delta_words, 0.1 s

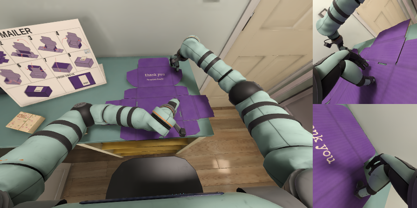R 112 441 532, 3 100 -6, -34 7 94, 25, tips 13 13 91, 13 65 91, 5 37 62. L 86 441 240, 11 97 22, -41 25 -88, 31, tips 13 -17 105, 18 -61 105, 3 -61 105. Base. Head -3 49. Camera 462, 1 85 52, 100 -1 0

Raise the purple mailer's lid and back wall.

R down 1 away 2 close 1t500500499i500500500m500500500 L down 8 away 2 tipaway 1 open 5t498505501i500500500m500500500 B500500500
